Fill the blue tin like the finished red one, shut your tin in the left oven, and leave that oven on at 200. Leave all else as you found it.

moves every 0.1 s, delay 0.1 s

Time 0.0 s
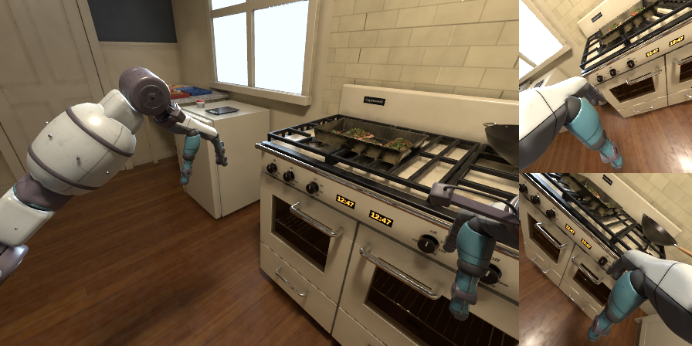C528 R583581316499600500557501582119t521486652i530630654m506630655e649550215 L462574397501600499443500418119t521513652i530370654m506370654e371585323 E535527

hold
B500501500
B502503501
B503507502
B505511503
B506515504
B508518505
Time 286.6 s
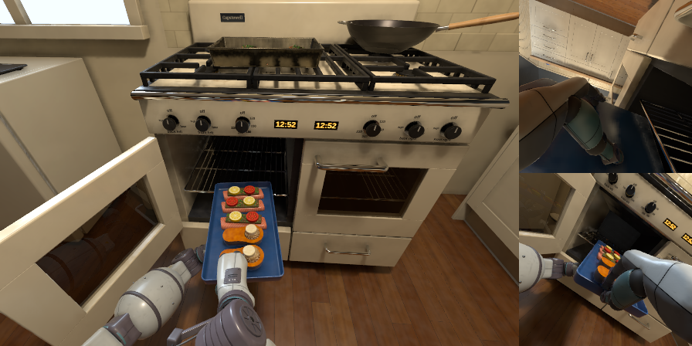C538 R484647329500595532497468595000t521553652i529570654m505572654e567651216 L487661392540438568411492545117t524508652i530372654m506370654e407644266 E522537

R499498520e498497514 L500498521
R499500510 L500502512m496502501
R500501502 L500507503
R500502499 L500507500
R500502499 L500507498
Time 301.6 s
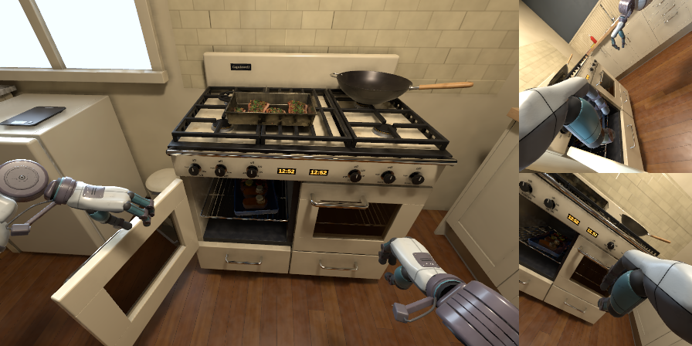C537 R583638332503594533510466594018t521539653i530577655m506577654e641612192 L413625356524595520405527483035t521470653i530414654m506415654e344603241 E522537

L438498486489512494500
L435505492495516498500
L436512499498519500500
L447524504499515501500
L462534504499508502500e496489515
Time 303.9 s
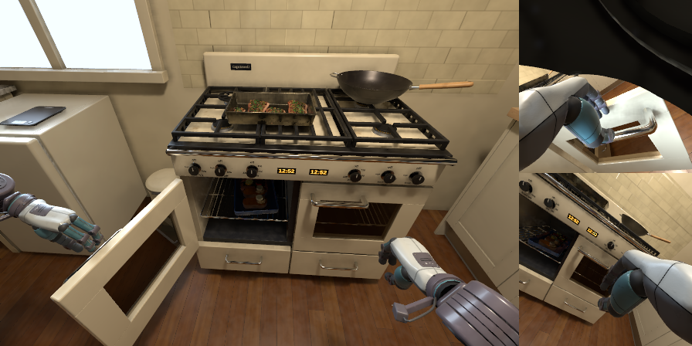C537 R583638332504594533510467594018t521539653i530577655m506577654e641612192 L375645351534594497406534507035t521470653i530414654m506415654e343598250 E522537

L501528500e504506503
L504525499t500498500m500501500
L506521500t500494500i500504500m500505500
L506518500
L504511500t500495500m500505500
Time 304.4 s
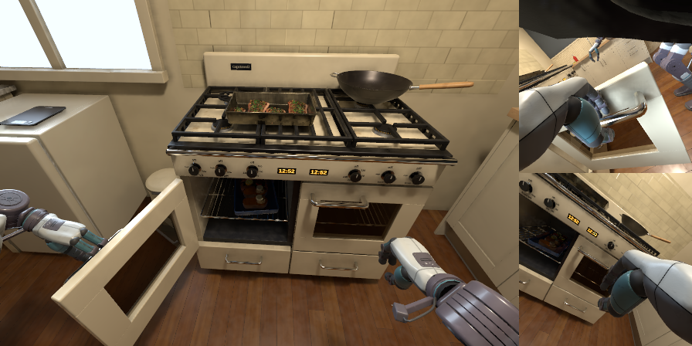C537 R583638332504594533510467594018t521539653i530577655m506577654e641612192 L375659351534594497406534507032t521468653i530415654m506416654e345602251 E522537

L502504499t500495500i500504500m500505500
L504500498500499500500t500496500m500505500
L509499495500497500500t500495500i500504500m500505500
L516500492500495500500t500495500i500504500m500505500
L523500489500493500500t500495500i500504500m500505500
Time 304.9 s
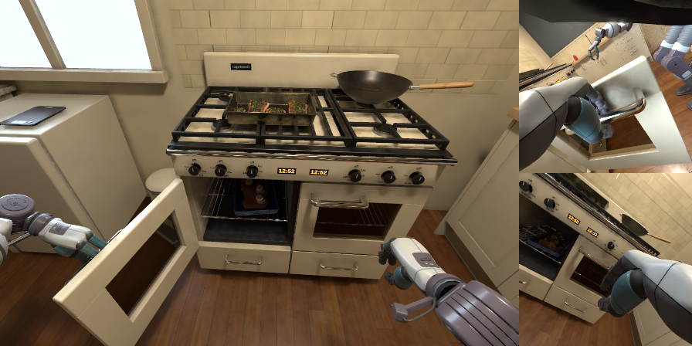C538 R583638332504594533510467594018t521539653i530577655m506577654e641612192 L378662350534594498406534505017t522460653i530421654m506425654e346604249 E522537

L533501486500491500500t500500499i500504500m500505500e503511468
L543500484501488500500i500504500m500505500e505513462
L555500483501485500500t500500499i500504500m500505500
L566500484501482500500i500504500m500504500
L573500488501480499500t500499500i500504500
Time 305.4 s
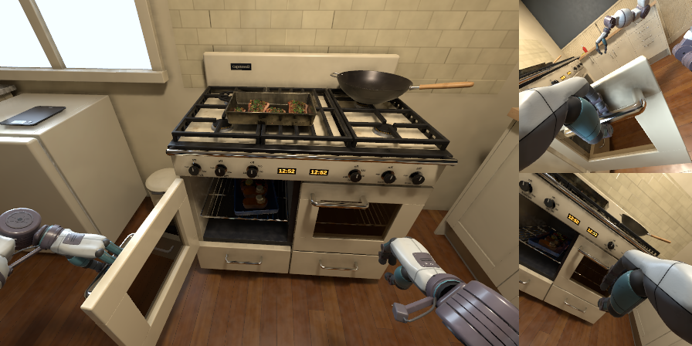C538 R583638332504594533510467594018t521539653i530577655m506577654e641612192 L396662344533594504406533488010t521461653i529428654m506433654e349610233 E522537

L575499493501479499500i500504500
L574499499501480499500i500505500
L574499505501480499500t500498500i500501500
L573500512501480499500t502486496i500506497m500504498
L573499517501479499500t503474491i500513493m500508496e532534508
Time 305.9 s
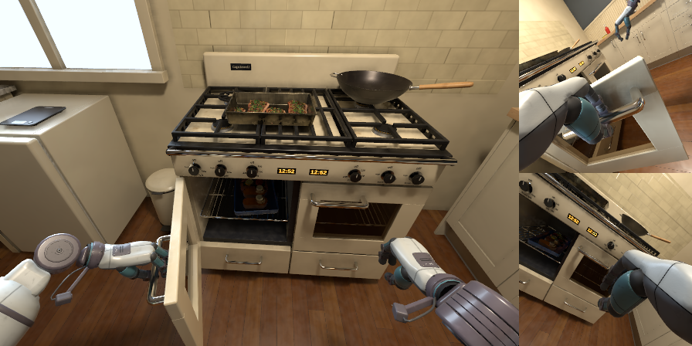C537 R583638332504594533510467594018t521539653i530577655m506577654e641612192 L431662342529595514415533458006t521461653i529434655m506435654e357620221 E522537

L571499524502479499500t504467487i499518492m501510495e549547512
L569497529503479498500t503473489i499515493e568557513
L565495534505480496500i500516493e582558512
L561495539506480495500t504474489i502517492e593554509
L557495543508480495500i501518492e602547508
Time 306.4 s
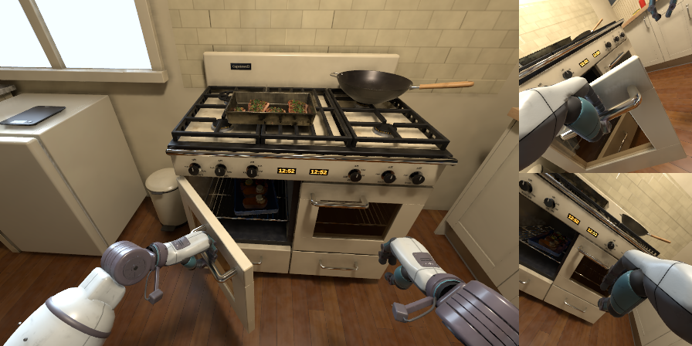C538 R583638332504594533510467594018t521539653i530577655m506577654e641612192 L466663354525593525436536432000t521452651i528437652m507441652e383643226 E522537

L554495547509480495500e599536511
L550496551509480495500e579523521
L547496555510480496500e561513530
L542495559510480497500e554507536
L538495560510480497500m500505497e555503538
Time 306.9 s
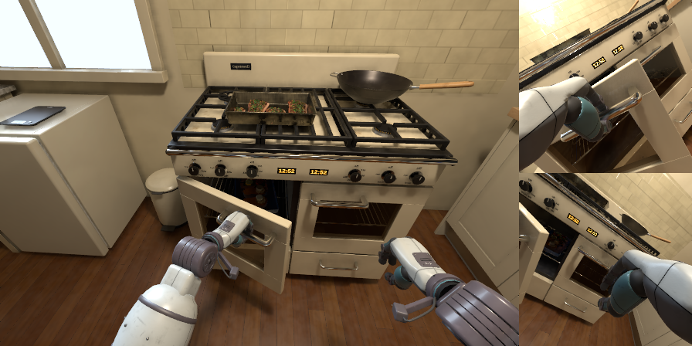C538 R583638332504594533510467594018t521539653i530577655m506577654e641612192 L492663379520587545465549420000t522452651i531438652m507443651e426659235 E522537

L531495555509483498500e547499537
L523495547509486499500e537497533
L515495536507489500500t503473489i497516493e527496527
L511495528506491500500e521496522
L508494521504494500500e512496518
